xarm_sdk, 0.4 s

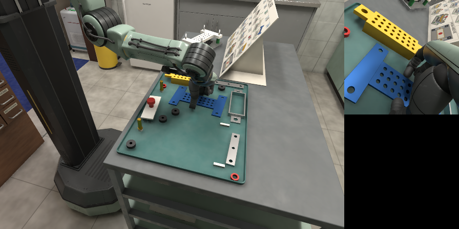R 589 1 884, 0 0 -100, 4 100 0, 29, tips 22 23 130, 22 89 130, 8 53 81, -13 50 72. Camera 703 -604 1370, -24 70 -68, 94 34 1
arm.set_servo_cartesian([589.1, 1.1, 884.0, 179.9, -0.1, 177.9])
arm.set_gripper_position(212)
arm.move_thumb(21.9, 23.1, 129.8)
arm.move_index(22.2, 89.3, 130.4)
arm.move_middle(7.8, 52.7, 81.0)
arm.move_ring(-13.3, 49.7, 72.3)

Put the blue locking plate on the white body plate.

arm.set_servo_cartesian([588.1, 1.5, 886.9, 180.0, -0.1, 177.9])
arm.set_gripper_position(101)
arm.move_thumb(22.0, 39.1, 125.8)
arm.move_index(24.3, 73.3, 125.4)
arm.move_middle(7.8, 53.7, 78.8)
arm.move_ring(-13.2, 50.7, 70.6)
